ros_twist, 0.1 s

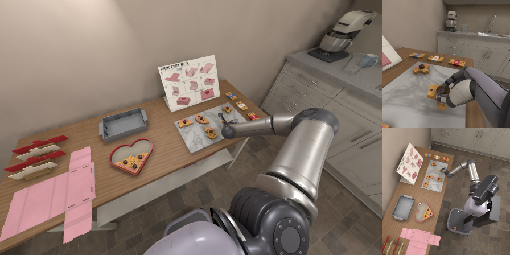R 486 -446 69, 70 -6 -71, -8 -100 0, 8, tips 13 24 105, 13 52 105, 5 37 57, -8 35 51. Base. Camera 119 -34 662, 56 -26 -79, -42 -91 0

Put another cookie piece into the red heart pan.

twist: {linear: {x: 0.000, y: 0.000, z: 0.000}, angular: {x: 0.00, y: 0.00, z: 0.00}}
gripper: {position: 0.000}
thumb: {thumb_x: 0.000, thumb_y: 0.000, thumb_z: 0.000}
index: {index_x: 0.000, index_y: 0.000, index_z: 0.000}
middle: {middle_x: 0.000, middle_y: 0.000, middle_z: 0.000}
ring: {ring_x: 0.000, ring_y: 0.000, ring_z: 0.000}
cmd_vel: {linear: {x: 0.000, y: 0.000}, angular: {z: 0.00}}
